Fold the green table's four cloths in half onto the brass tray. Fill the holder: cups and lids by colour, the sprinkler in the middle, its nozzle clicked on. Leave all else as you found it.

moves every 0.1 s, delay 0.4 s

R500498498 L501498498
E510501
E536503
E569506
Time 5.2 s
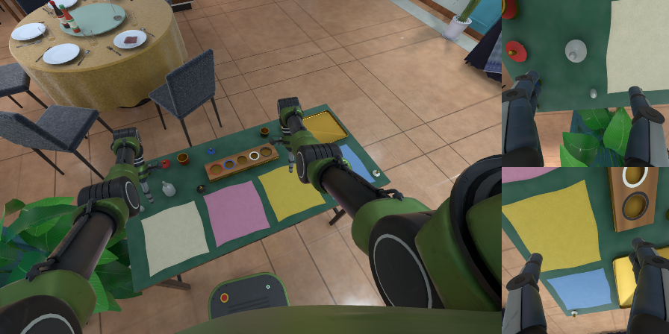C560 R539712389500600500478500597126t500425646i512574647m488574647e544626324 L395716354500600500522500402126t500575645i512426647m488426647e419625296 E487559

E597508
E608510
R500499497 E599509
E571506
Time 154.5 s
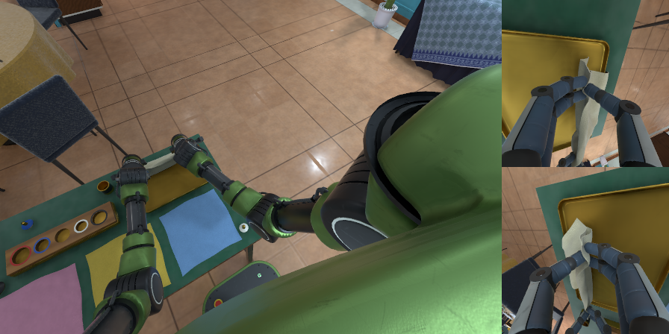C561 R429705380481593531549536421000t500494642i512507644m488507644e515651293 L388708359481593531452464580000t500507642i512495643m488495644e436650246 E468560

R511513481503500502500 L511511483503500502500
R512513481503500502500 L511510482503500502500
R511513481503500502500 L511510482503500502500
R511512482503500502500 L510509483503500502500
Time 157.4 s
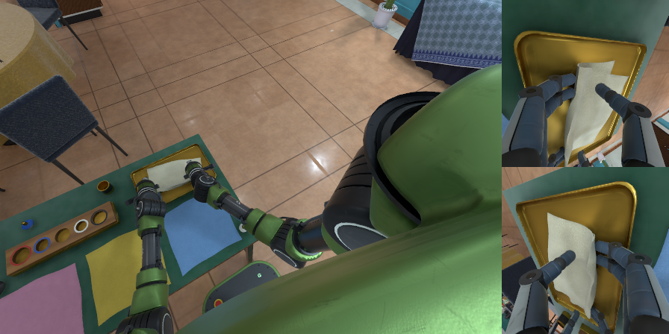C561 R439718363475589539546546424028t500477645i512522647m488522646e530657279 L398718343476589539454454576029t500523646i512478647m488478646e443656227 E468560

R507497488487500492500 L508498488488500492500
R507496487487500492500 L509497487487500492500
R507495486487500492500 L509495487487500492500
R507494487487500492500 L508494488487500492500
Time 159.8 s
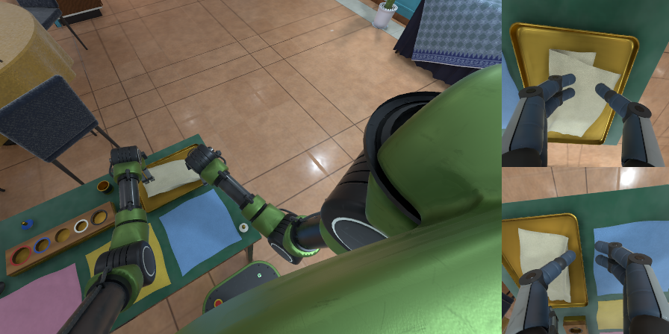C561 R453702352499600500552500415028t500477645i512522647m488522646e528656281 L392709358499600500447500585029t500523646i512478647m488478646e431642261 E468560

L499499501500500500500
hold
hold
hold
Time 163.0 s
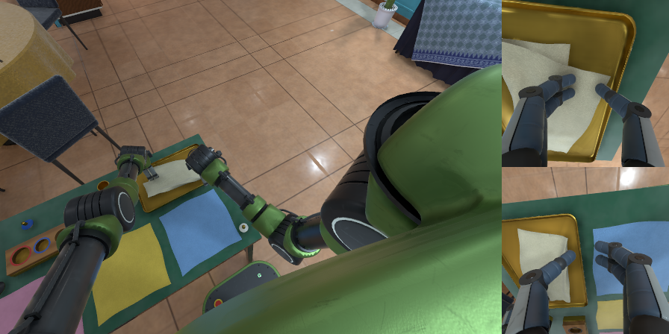C561 R454702352499600500552500415028t500477645i512522647m488522646e529656281 L390722368500600500448500585029t500523646i512478647m488478646e423617285 E468560

Lt500495500i500505500
Lt500495500i500505500m500505500
Lt500495500i500505500m500505500
Lt500495500i500504500m500505500
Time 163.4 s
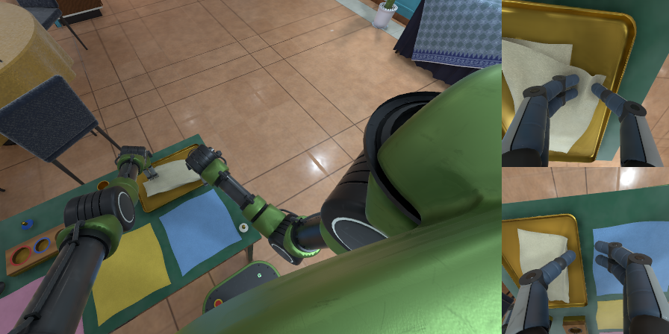C561 R454702352499600500552501415028t500477645i512522647m488522646e529656281 L390722368500600500448500585018t500517646i512483647m488482646e423617285 E468560

Lt500495500i500504500m500505500
Lt500495500i500504500m500505500
Lt500496500i500505500m500506500
Lt500499499m500507499
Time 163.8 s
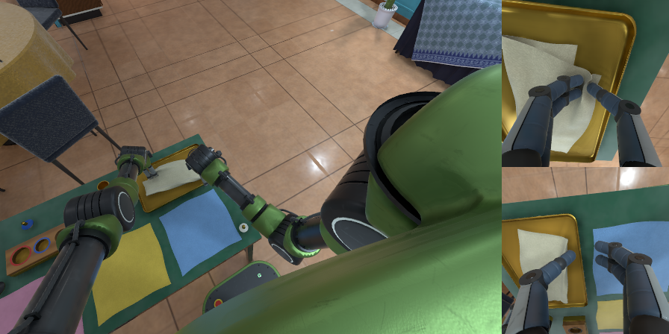C561 R454702352499600500552500415028t500477645i512522647m488522646e529656281 L390722368500600500448500585004t500510645i512489646m488488647e422617285 E468560

Li500507499m500503499
Lt500491496i500506497m500506497
Lt500481491i500512494m500513494
Lt500473485i500518490m500520490
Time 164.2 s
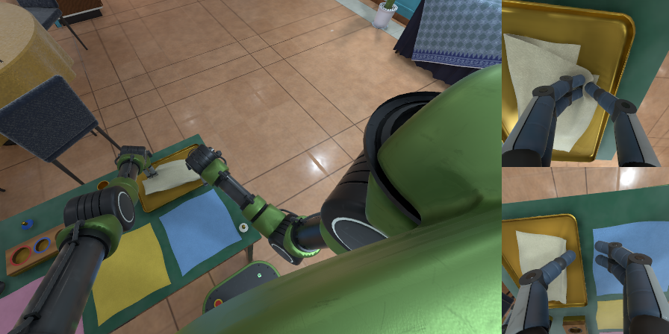C561 R454702352499600500552501415028t500477645i512522647m488522646e529656281 L390722368500600500448500585000t500508647i512492648m488491648e422617285 E468560

Lt500472484i500520490m500521489
Lt500473484
hold
hold
hold
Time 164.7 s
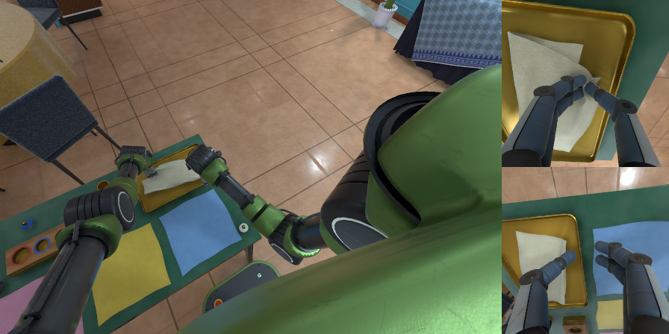C561 R454702352499600500552500415028t500477645i512522647m488522646e529656281 L390722368500600500448500585000t500506646i512493647m488493647e422617285 E468560

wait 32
L500496497500499500500e503516489
L500490496e507532476
L500482493e510541467
L500475490i500519490
L500473487
L501473487
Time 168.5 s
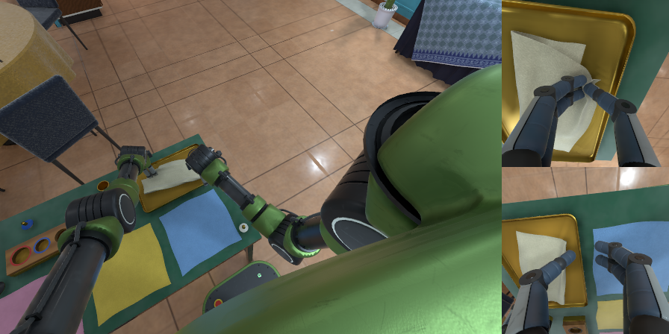C561 R454702352499600500552500415028t500477645i512522647m488522646e529656281 L390722368500600500448500585000t500506645i512493646m488493647e423618284 E468560

L501474485
L502476484
L502478481
L503480479
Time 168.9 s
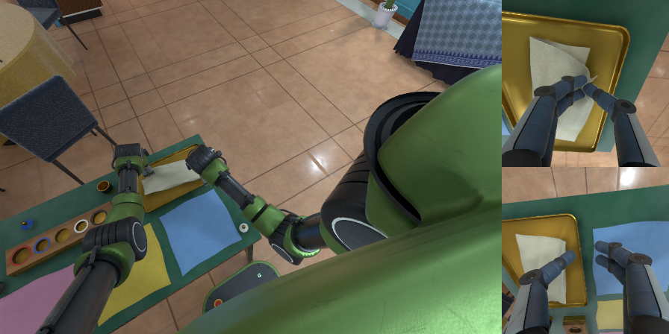C561 R454702352499600500552500415028t500477645i512522647m488522646e529656281 L390714365500600500447500585000t500505645i512494646m488494647e426632272 E468560

L504482477
L505484476
L506487475
L507490474
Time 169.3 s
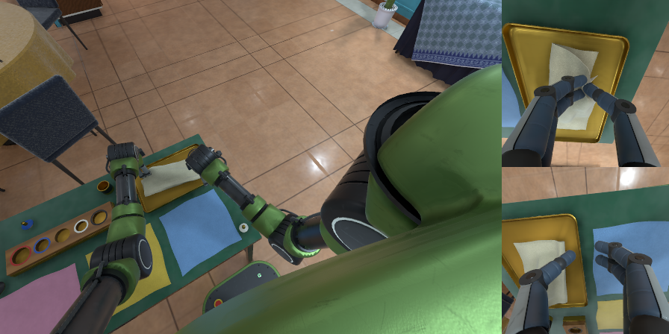C561 R454702352499600500552500415028t500477645i512522647m488522646e529656281 L390706359500600500447500585000t500505645i512494646m488494647e429639264 E468560

L508492474
L509494473
L509497473
L510500474
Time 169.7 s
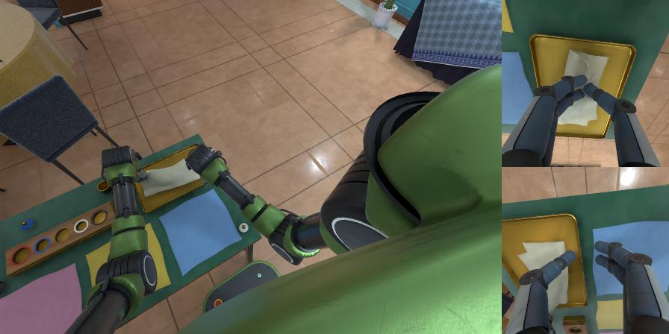C561 R454702352499600500552500415028t500477645i512522647m488522646e529656281 L392701351500600500447500585000t500505645i512494646m488494647e431645256 E468560

L510505475
L510510478
L509516482
L507519489
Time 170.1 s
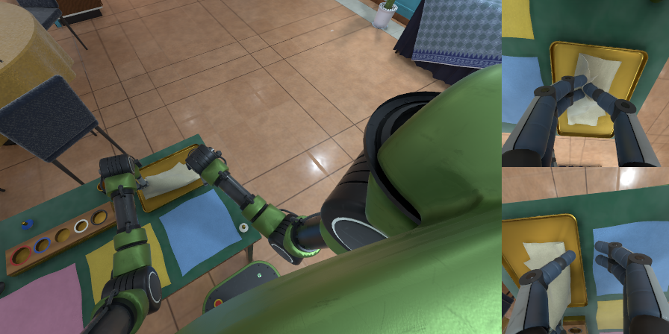C561 R454702352499600500552500415028t500477645i512522647m488522646e529656281 L395700343500600500447500585000t500505645i512494646m488494647e434649248 E468560

L500516500
L494513511
L489509518
L487509521
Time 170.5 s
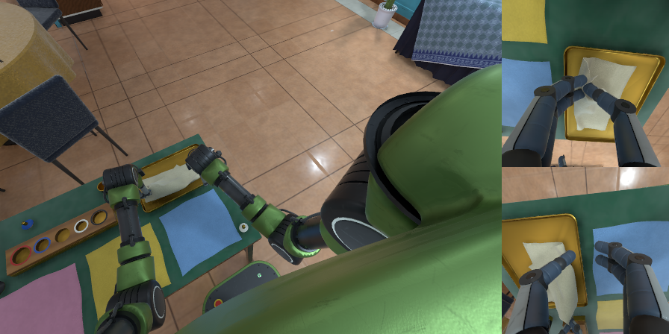C561 R454702352499600500552500415028t500477645i512522647m488522646e529656281 L398704336500600500447500585000t500505645i512494646m488494647e437653240 E468560

L487510521
L487511520
L488513519
L489515518
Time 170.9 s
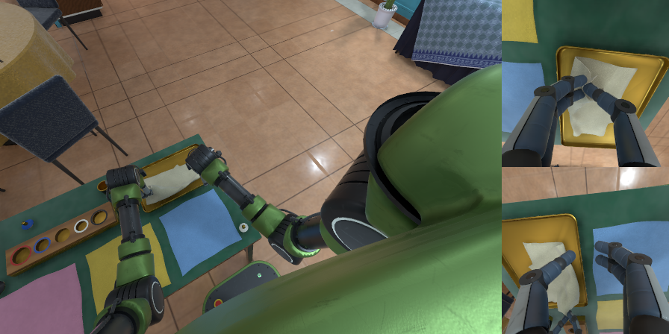C561 R454702352499600500552500415028t500477645i512522647m488522646e529656281 L396708340500600500447500585000t500505645i512494646m488494647e436652243 E468560

L490516516
L492516513
L494512509
L497509506
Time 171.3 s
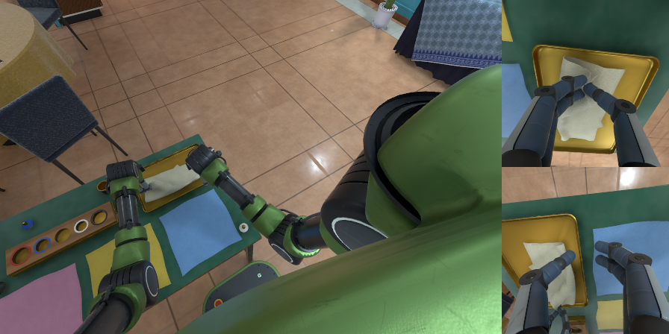C561 R454702352499600500552501415028t500477645i512522647m488522646e529656281 L392712346500600500447501585000t500505645i512494646m488494647e432648250 E468560

hold
hold
hold
hold
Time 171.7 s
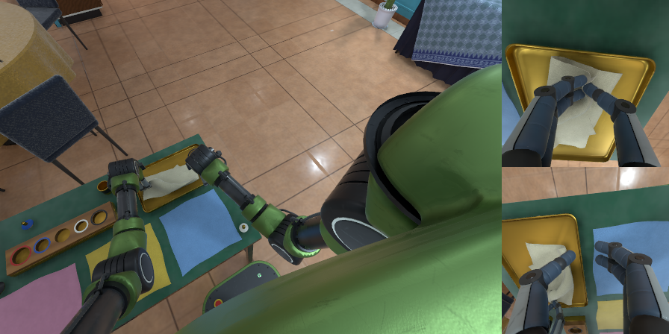C561 R454702352499600500552500415028t500477645i512522647m488522646e529656281 L388718351500600500447500585000t500505645i512494646m488494647e430644257 E468560

hold
R494499504501500500500
R487499508503500501500
R477500515505500503500
R471502519506500504500 L500500499
R467503522507500505500
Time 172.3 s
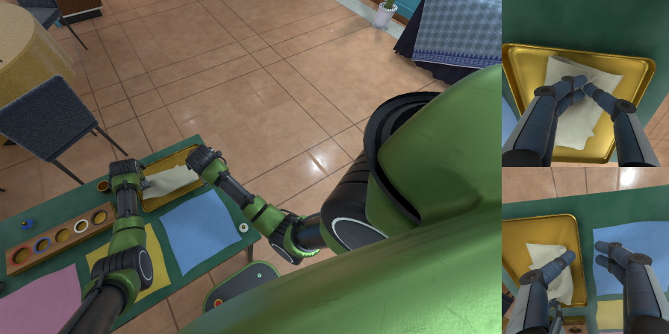C561 R454702352499600500552500415028t500477645i512522647m488522646e529656281 L388719352500600500447500585000t500505645i512494646m488494647e429643258 E468560

R466503523508500505500
R466504523509499505500
R467505524509499505500
R467506524508500505500
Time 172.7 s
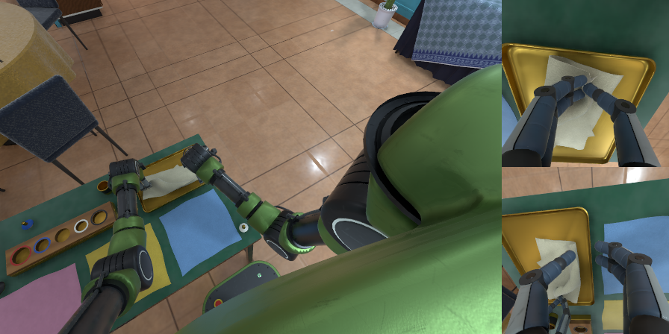C561 R447702356497600504552505415028t500477645i512522647m488522646e525655284 L388719352500600500447500585000t500505645i512494646m488494647e429643258 E468560

R467507524508500505500
R468508525508500505500
R469510525507500504500
R470513525506500504500
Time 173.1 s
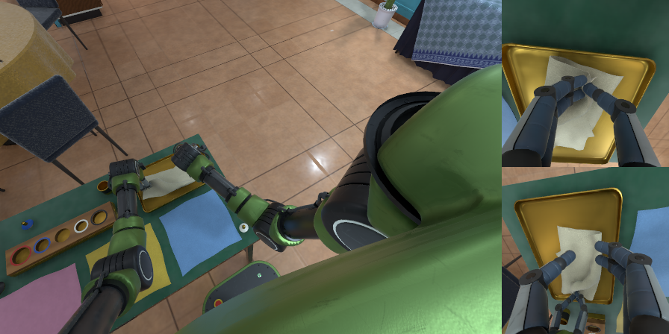C561 R436704365492599514552516416028t500477645i512522647m488522646e518653289 L388719351500600500447500585000t500505645i512494646m488494647e429643258 E468560

R472516524506500504500
R478521519505500504500
R485524513505499503500
R493522506
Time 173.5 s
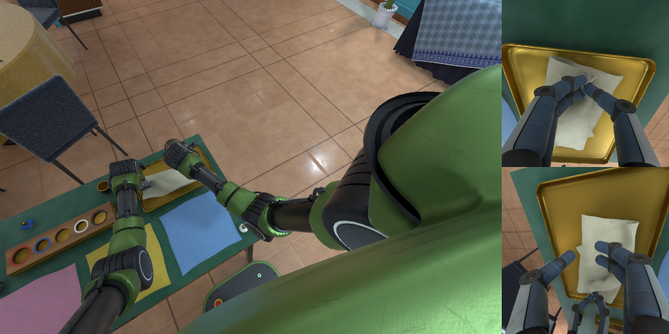C561 R424707374487597522551525418028t500477645i512522647m488522646e509649295 L388719351500600500447500585000t500505645i512494646m488494647e429643258 E468560

R498517501
hold
hold
R501500499
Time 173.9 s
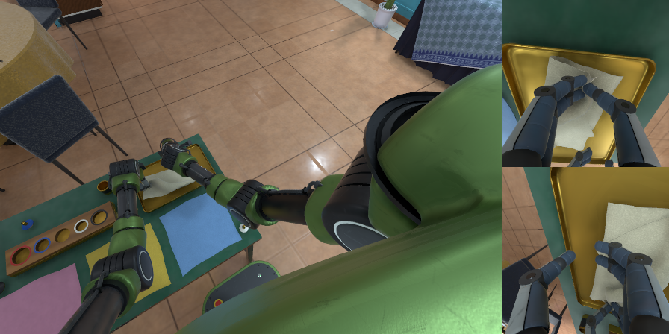C561 R416714381483595528550532419028t500477645i512522647m488522646e501643301 L388719351500600500447500585000t500505645i512494646m488494647e429643258 E468560

hold
hold
R501499499
hold
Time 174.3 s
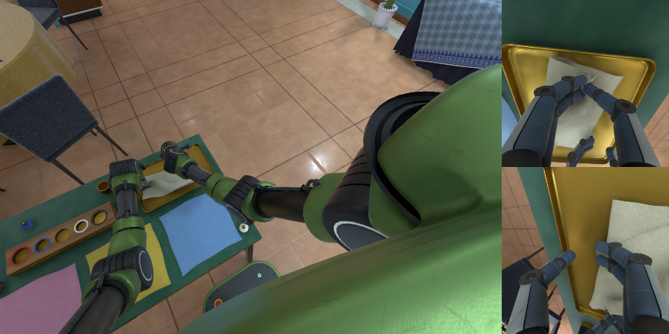C561 R415718381483594529550534420028t500477645i512522647m488522646e499641302 L388719351500600500447500585000t500505645i512494646m488494647e429643258 E468560

R501500501
R500502504500501501500
R500503505
hold
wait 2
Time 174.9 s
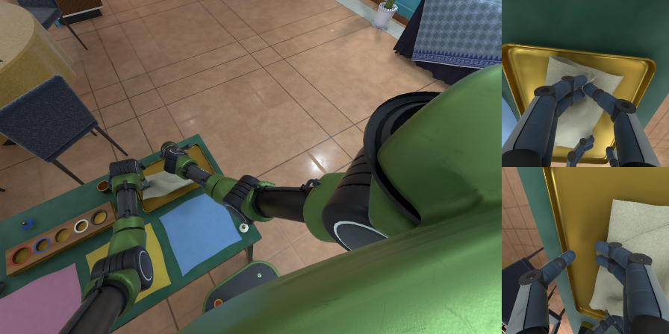C561 R415719382483594529550534420028t500477645i512522647m488522646e498641303 L388719351500600500447500585000t500505645i512494646m488494647e429643258 E468560

hold
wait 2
R501498499
hold
hold
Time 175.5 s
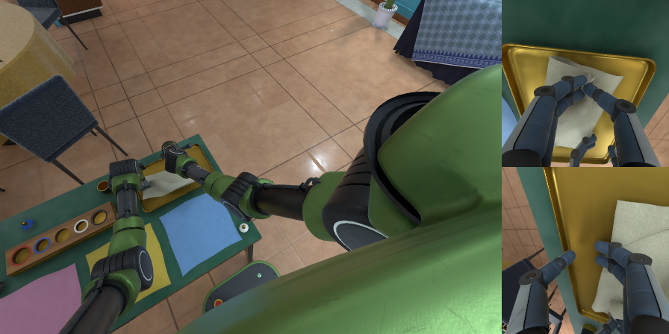C561 R415720383482594529549534420028t500477645i512522647m488522646e497640304 L388719351500600500447500585000t500505645i512494646m488494647e429643258 E468560

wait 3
R501500499
hold
R501500499
R501500499
hold
hold
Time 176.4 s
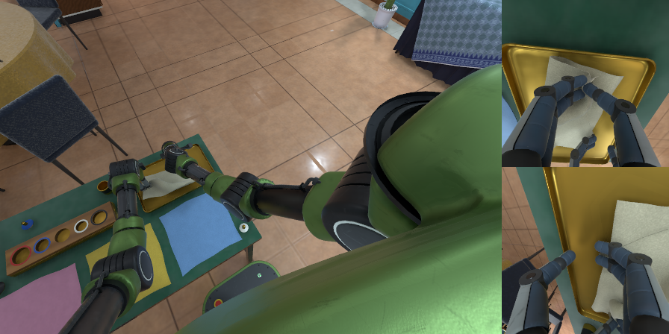C561 R415720383482594529549534420028t500477645i512522647m488522646e497640304 L388719351500600500447500585000t500505645i512494646m488494647e429643258 E468560

hold
R503500500
R505500502
R508500504
R511500506
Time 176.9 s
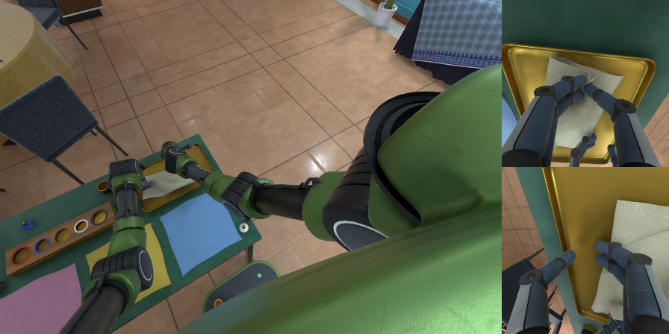C561 R415720383482594529549534420028t500477645i512522647m488522646e497639304 L388719351500600500447500585000t500505645i512494646m488494647e429643258 E468560

R513500507
R514500508m500501501
R515500508m500502501
R515500509
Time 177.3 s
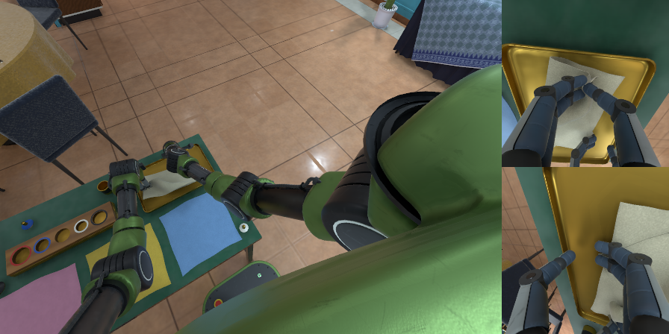C561 R416720384482594529549534420028t500477645i512522647m488521646e497640304 L388719351500600500447500585000t500505645i512494646m488494647e429643258 E468560

R515500509i500501500m500503501
R516500509
R516500509
R515500508m500504501
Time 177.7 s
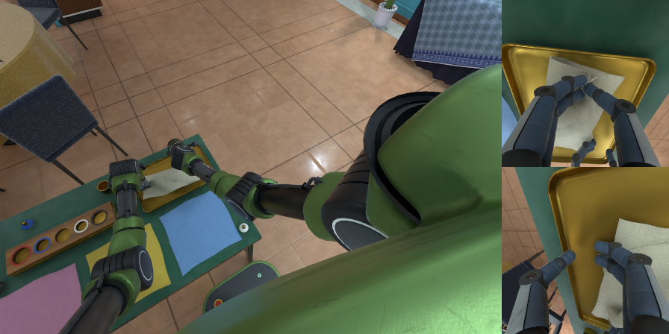C561 R420721387482594529549534420027t500477645i512522647m488521646e500641305 L388719351500600500447500585000t500505645i512494646m488494647e429643258 E468560

R514499508
R513500507
R511500506m500504501
R508500504
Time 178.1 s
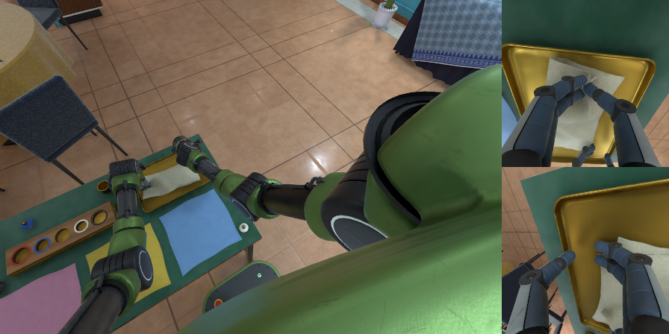C561 R425721390482594529549534420027t500477645i512522646m488521646e503642305 L388719351500600500447500585000t500505645i512494646m488494647e429643258 E468560

R506500502m500504502
Rm500504502
hold
hold
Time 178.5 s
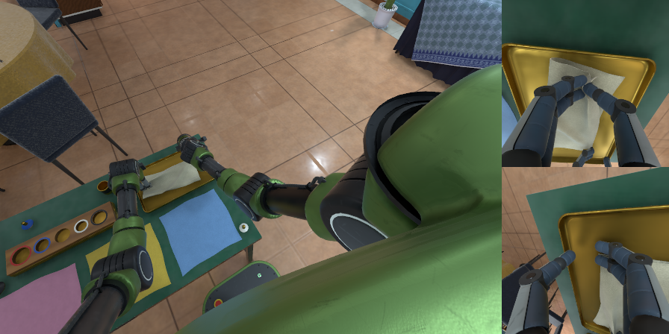C561 R428720393482594529549534420028t500477645i512522646m488521646e505643306 L388719351500600500447500585000t500505645i512494646m488494647e429643258 E468560

Rm500505501
R502499500 L500499500
R502497500500500499500 L499499501
R502493499499500499500 L498500502
R502490499498499498500m500504501 L496500503
R501487498497499498500m500502501 L496500503
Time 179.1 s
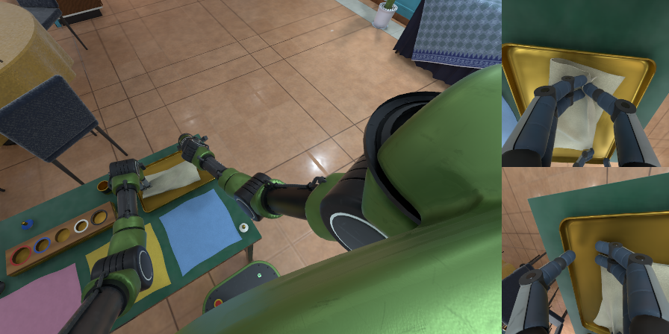C561 R429720393482594529549534420028t500477645i512522646m488521647e506643306 L388719352500600500447500585000t500505645i512494646m488494647e429643258 E468560

R501486498497499498500m500498499 L496501503
R501488498497500498500m500496499 L497500503
R501491499 L497500503
R500493499498500499500
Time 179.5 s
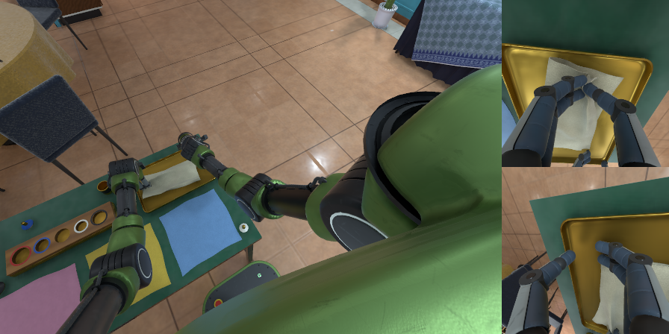C561 R430719393483595528549533419030t500477645i512522646m488526647e506644305 L387719352500600500447500585000t500505645i512494646m488494647e429642259 E468560

R500496499
hold
hold
hold
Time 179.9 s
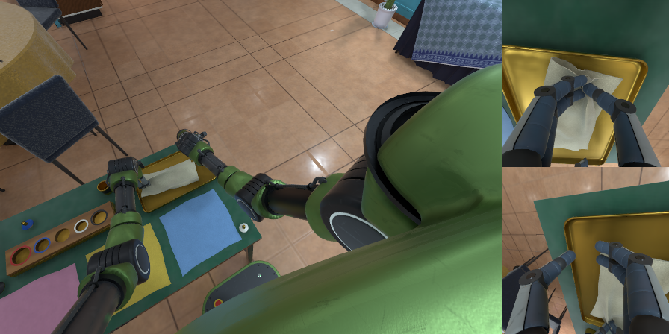C561 R430715393485596524550529419029t500477645i512522646m488523647e506644305 L386720354500600500447500585000t500505645i512494646m488494647e427641261 E468560

Rt500492500i500508500m500507500 Lt500479487i500515492m500516491
Rt500484500i500516500m500516500 Lt500499496i500498498m500499498
Rt500483500i500517500m500517500 Lt500520501i500477501m500476501
Lt500533501i500471501m500469501
Lt500532502i500473501m500470501
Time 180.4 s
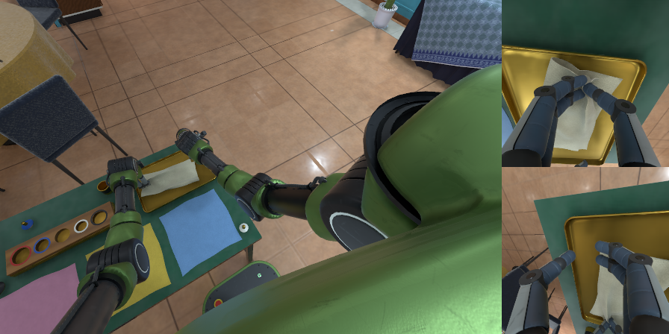C561 R430715393485596523551528418029t500477645i512523646m488523647e506644306 L386720354500600500447500585000t500505645i512494646m488494646e427640262 E468560

Ri500502500 Lt500522500i500481500
Lt500510499
Lt500504500i500495500
hold
